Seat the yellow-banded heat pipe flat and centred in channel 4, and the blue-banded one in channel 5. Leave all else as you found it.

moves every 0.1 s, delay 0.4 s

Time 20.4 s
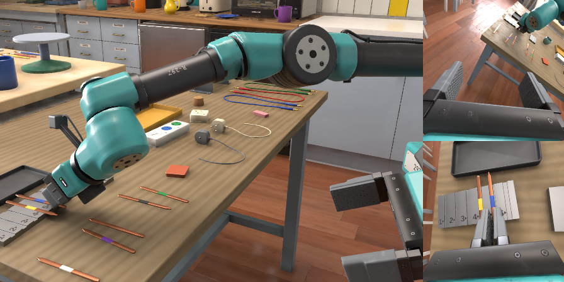C523 R422597413429566523536507593006 L531569348409535520511474596094

R500499500500500499507
R499499500500500500500
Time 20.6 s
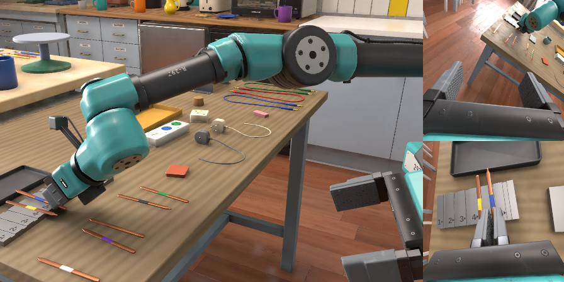C523 R422598413429566523536507593007 L531568348409535520511474596094

hold
hold
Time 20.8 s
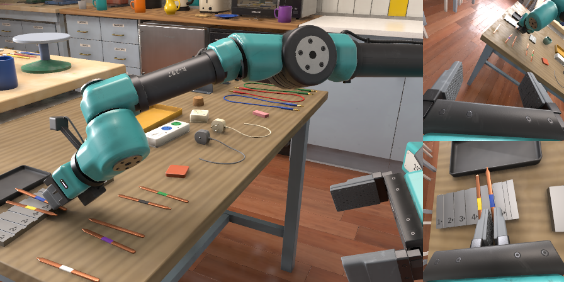C523 R422598413429566523536507593007 L531569348409535520511474596094

hold
hold
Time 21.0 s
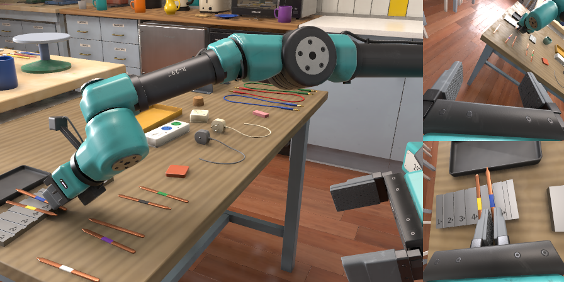C523 R422598413429567523537507593007 L531569348409535520511474596094

hold
R500497500500499500500
